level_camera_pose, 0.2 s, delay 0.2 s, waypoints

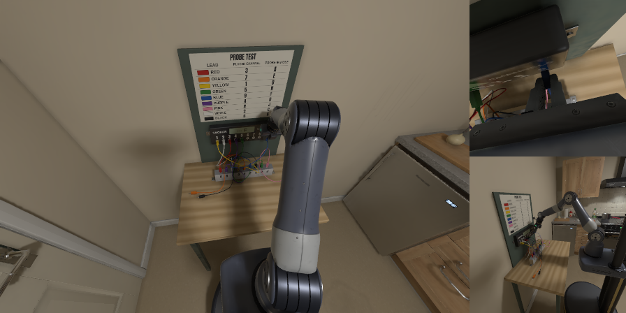R 177 542 686, -7 89 45, 99 0 15, 12. Base. Head -8 45. Camera 1609, 0 71 71, 100 0 0
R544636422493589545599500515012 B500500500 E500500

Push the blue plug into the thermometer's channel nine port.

R544636422493589545599500515021
